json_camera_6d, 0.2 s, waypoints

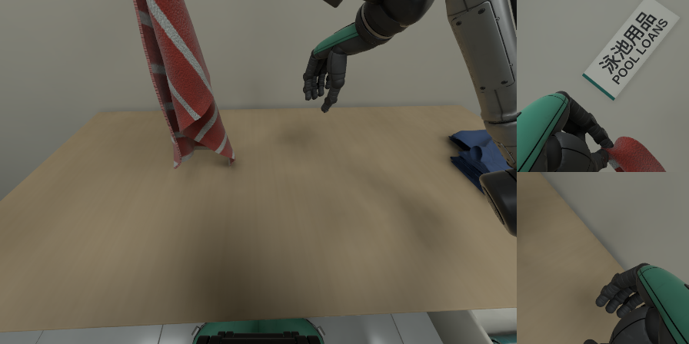R 127 -155 365, -1 66 75, -34 -71 62, 40, tips 15 19 124, 21 74 125, 4 74 125, -12 75 122, -27 77 109. L -129 -356 103, -4 -13 99, -31 94 12, 0, tips 8 -44 122, 18 -52 124, 7 -45 63, -10 -43 56, -22 -42 51. Base. Head 0 35. Camera 1195, 0 -66 -75
{"right": {"position": [0.127, -0.155, 0.365], "rotation": [-0.939, 0.253, -0.234, -0.344, -0.708, 0.617], "gripper": 0.040, "thumb": [0.015, 0.019, 0.124], "index": [0.021, 0.074, 0.125], "middle": [0.004, 0.074, 0.125], "ring": [-0.012, 0.075, 0.122], "little": [-0.027, 0.077, 0.109]}, "left": {"position": [-0.129, -0.356, 0.103], "rotation": [0.951, 0.301, 0.077, -0.308, 0.944, 0.116], "gripper": 0.000, "thumb": [0.008, -0.044, 0.122], "index": [0.018, -0.052, 0.124], "middle": [0.007, -0.045, 0.063], "ring": [-0.010, -0.043, 0.056], "little": [-0.022, -0.042, 0.051]}, "base": [0.000, 0.000, 0.000], "head": [0.000, 0.612]}

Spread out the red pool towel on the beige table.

{"right": {"position": [0.127, -0.154, 0.365], "rotation": [-0.939, 0.253, -0.233, -0.344, -0.707, 0.617], "gripper": 0.040, "thumb": [0.015, 0.019, 0.124], "index": [0.021, 0.074, 0.125], "middle": [0.004, 0.074, 0.125], "ring": [-0.012, 0.075, 0.122], "little": [-0.027, 0.077, 0.109]}, "left": {"position": [-0.126, -0.362, 0.090], "rotation": [0.951, 0.299, 0.080, -0.308, 0.943, 0.128], "gripper": 0.000, "thumb": [0.017, -0.058, 0.116], "index": [0.020, -0.036, 0.117], "middle": [0.007, -0.045, 0.063], "ring": [-0.010, -0.044, 0.055], "little": [-0.021, -0.042, 0.051]}, "base": [0.000, 0.000, 0.000], "head": [0.000, 0.612]}
